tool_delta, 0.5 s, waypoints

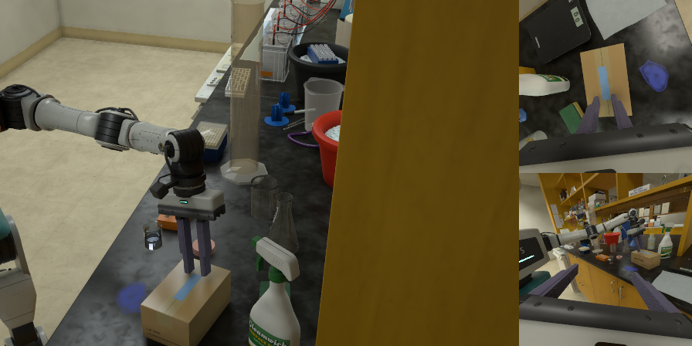R -634 722 899, 76 17 62, 57 25 -78, 128. L -99 830 987, 9 97 -24, -89 19 41, 28. Camera 935, 2 52 85, 100 -3 0

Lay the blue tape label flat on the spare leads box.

R500500500 L507498494498520477472
